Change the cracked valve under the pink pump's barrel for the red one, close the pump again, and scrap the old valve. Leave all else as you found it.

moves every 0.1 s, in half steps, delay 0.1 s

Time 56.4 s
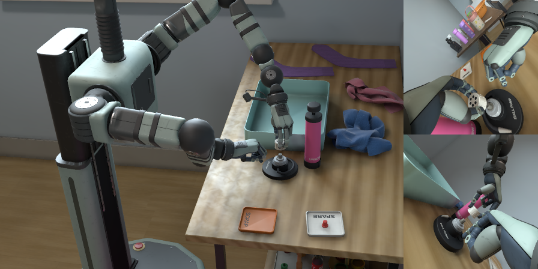C533 R525767631551586509584448515000t518537567i515539604m505537562r491534556e479702559 L542756640501600496474504596025t513479604i521443605m506442605r492464548e508661708

R496494498i500501500
hold
hold
hold
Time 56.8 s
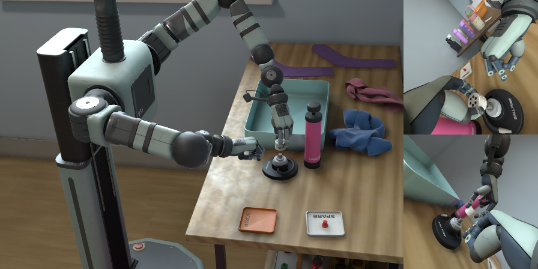C533 R525766631549586510585450516000t518537567i515538604m505537562r491534556e478702557 L543756641501600496474504596025t513479604i521443605m506442605r492464547e508661708

Ri500501501
R498502498
L496498500
Ri499501500
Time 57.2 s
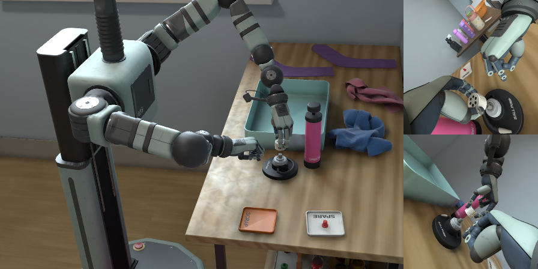C533 R525766630549586510585450516000t518537567i515539604m505537562r491534556e478702557 L542756641501600496474504596025t513479604i521443605m506442605r492464547e508661708

R498500500
hold
Ri500499500
Rt500500502i500502501m500500501
Rt499498515i499514504m500501510
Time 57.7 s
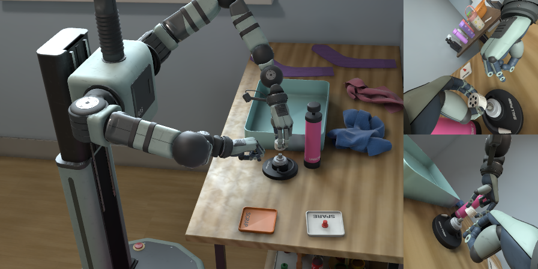C533 R525766630549586510585450516000t518537567i514540604m505537562r491534556e478702557 L542756641501600496474504596025t513479604i521443605m506442605r492464547e508661708

Rt497484532i501532504m499510528
Rt496464534i502542500m499535539
Rt496456522i504536497m500547532
Ri505523496m501540516
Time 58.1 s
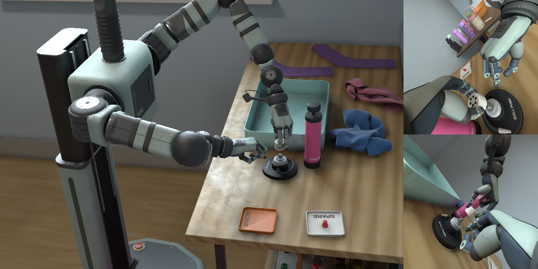C533 R525766630549586510585450516049t514509604i516578607m504564602r491534556e478702557 L542756641501600496474504596025t513479604i521443605m506442605r492464547e508661708

Rt499482499m501525503
Rt500492499m501512500
Ri501503499 Lt505462482
Rt500505501i501498501m500498500 Lt505464483i497519493m499519491
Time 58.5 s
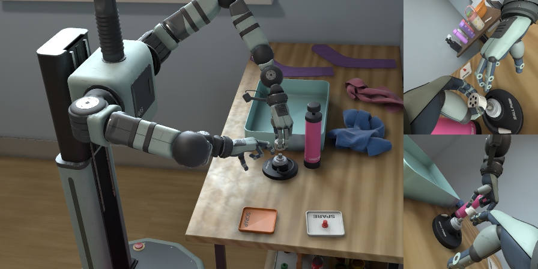C533 R525766630549586510585450516081t513491603i519588605m505589605r491534556e478702557 L542756641501600496474504596025t513479604i521443605m506442605r492464547e508661708

Rt500510501i500494501m500492500 L498498502t504470488i497515495m499516493
Rt500513501i500491501m500489500 L495496508498500500500t503475491i497513496m498514495
R498498500500500502500t500513500i500490500m500489500 L491490529494500499500t503478493i497511497m498513496
R500498502t500512500i500490500m500489500 L489482553492500497500t502480494i498510497m499511496
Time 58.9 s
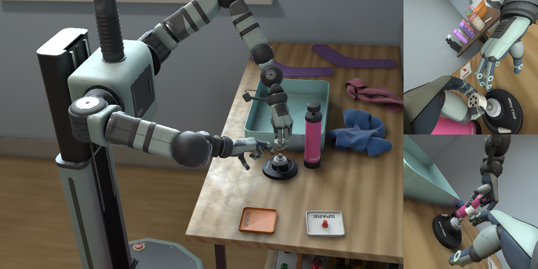C533 R525766630549587510585450516067t513501605i520581606m505581605r491534556e477703557 L542756642501600495474505596025t514480605i520442605m505442605r492464547e507660712

R507494507503500508500t499511500i500490500m500489500 L485474575490498497500t502481494
R517488510509500515500t500509500i500489500m500488500 L482472587488498495500t501482495i499509498m500509497
R526486504510500521500t500507500i500489500m500488500 L483476579488500497500t500483495
R530486505512500525500i500491500m500495500 L487480561490500497500t500483496i499508498m500508497e460514571
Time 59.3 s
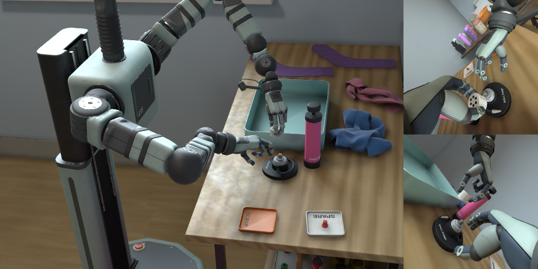C533 R528765633540591514590458514039t513514605i520566606m505565605r491534556e470718551 L538750659503599486473514595026t515481604i520442605m505442605r492464547e498660730

R534486505514500529500t500503500i500496500m500496500 L490486543494500497500t500484496
R535482509513500531500t500499500m500499500 L494492524
R535482509513500531500t500504499i500497499m500496499r500500499 L497496508t500484496
R535482509513500533500t500501500i500498500m500499500r500500499 L498498502
